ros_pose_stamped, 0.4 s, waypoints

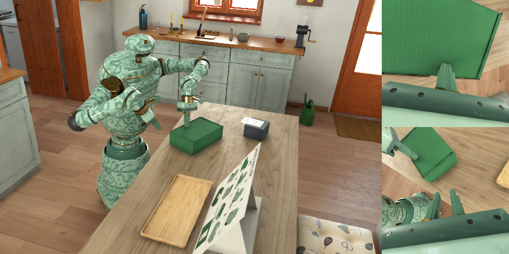R 497 -333 184, 26 53 -81, 81 -58 -12, 22. L 518 -94 93, 14 -24 -96, -24 -95 20, 0. Base. Camera 1263 -1427 893, -42 78 -47, 87 49 4
right_pose: {position: {x: 0.4973, y: -0.3332, z: 0.1838}, orientation: {x: -0.853, y: -0.417, z: -0.245, w: 0.193}}
right_gripper: {position: 0.0216}
left_pose: {position: {x: 0.5176, y: -0.0935, z: 0.0926}, orientation: {x: 0.984, y: -0.110, z: 0.085, w: 0.113}}
left_gripper: {position: 0.0000}
base: {forward: 0.0000, left: 0.0000, turn_left: 0.000}

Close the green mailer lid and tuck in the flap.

right_pose: {position: {x: 0.4971, y: -0.3324, z: 0.1830}, orientation: {x: -0.853, y: -0.418, z: -0.245, w: 0.193}}
left_pose: {position: {x: 0.5187, y: -0.0923, z: 0.0991}, orientation: {x: 0.983, y: -0.115, z: 0.088, w: 0.111}}
base: {forward: -0.0001, left: 0.0001, turn_left: 0.000}
